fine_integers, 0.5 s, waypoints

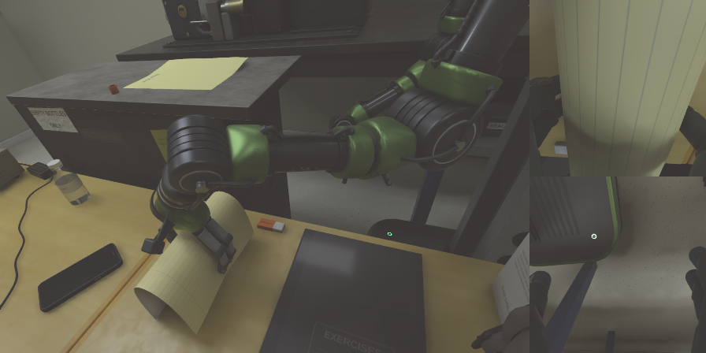R 275 -68 587, -11 -8 -99, 99 -5 -10, 126, tips 0 -75 146, 12 74 147, -12 74 147. L 520 521 832, 0 0 -100, 100 0 0, 82, tips 0 50 145, 12 -49 147, -12 -49 147. Camera 252 729 1219, 38 -70 -60, -91 -38 -13
27460,-6848,58732,-22564,-21510,2026,12610,0,-7484,14559,1152,7363,14674,-1151,7363,14674,52011,52110,83235,-22226,-22176,-42,8250,0,5044,14542,1152,-4921,14709,-1151,-4911,14691

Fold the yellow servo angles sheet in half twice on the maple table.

27453,-6857,58734,-22563,-21511,2027,12610,0,-7483,14560,1151,7360,14675,-1152,7360,14675,51783,52066,82848,-22225,-22177,-39,10211,0,6008,14548,1151,-5932,14717,-1151,-5904,14698
